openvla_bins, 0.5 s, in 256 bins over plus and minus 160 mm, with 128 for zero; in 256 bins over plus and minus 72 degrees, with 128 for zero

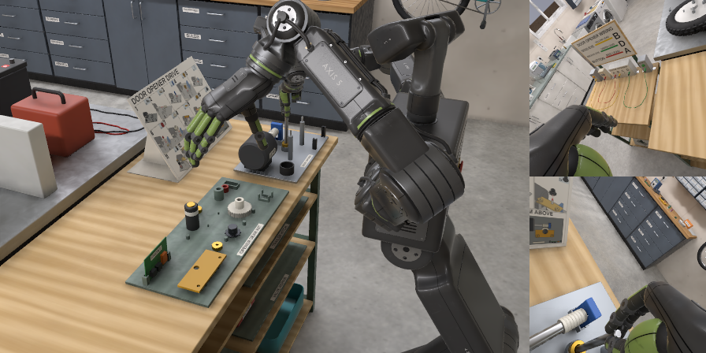R 72 -212 1897, 4 84 54, -13 -53 84, 1, tips 15 39 125, 23 54 125, 6 56 126, -10 43 56, -22 42 51. L -59 -46 924, 1 86 50, 95 -16 25, 96, tips 15 12 123, 21 -106 124, 4 -106 125, -13 -107 122, -28 -104 102. Base. Camera 939, -1 -86 -51

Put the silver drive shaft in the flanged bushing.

128 136 132 128 128 128 0 128 128 128 128 128 128 128 127 127 128 128 128 128 128 128 128 128 128 128 128 128 255 128 128 128 128 128 128 128 128 128 128 128 128 128 128 128 128 128 128
